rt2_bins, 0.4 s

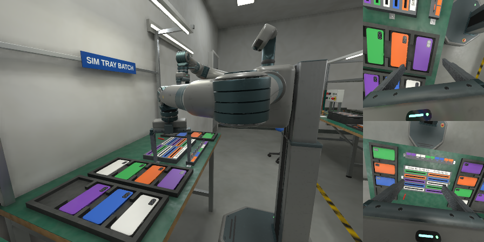R 522 24 1130, 0 0 -100, 0 100 0, 128. L 426 426 916, 1 -8 -100, -95 -31 1, 128. Base. Camera 152 997 1193, 37 -91 -19, -93 -37 -2

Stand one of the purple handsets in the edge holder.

0 128 128 128 128 128 128 0 138 118 124 138 126 94 0 128 128 128
